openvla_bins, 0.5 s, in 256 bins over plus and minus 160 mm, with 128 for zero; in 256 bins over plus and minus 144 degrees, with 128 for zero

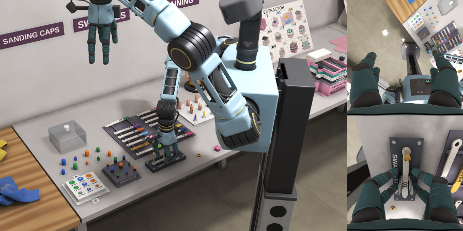R -32 162 1836, -3 84 55, -62 -45 65, 26, tips 19 -21 131, 19 21 131, -19 20 131, -19 -21 131. L -190 -183 1264, -3 84 55, 8 -54 84, 112, tips 19 66 131, 19 -66 131, -19 -66 131, -19 66 131. Base. Camera 1168, 3 -84 -55

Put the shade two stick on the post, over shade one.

128 121 123 128 128 128 73 128 128 128 128 127 129 128 127 128 128 129 129 128 128 128 128 128 128 255 128 128 128 128 128 128 128 128 128 128 128 128 128 128 128
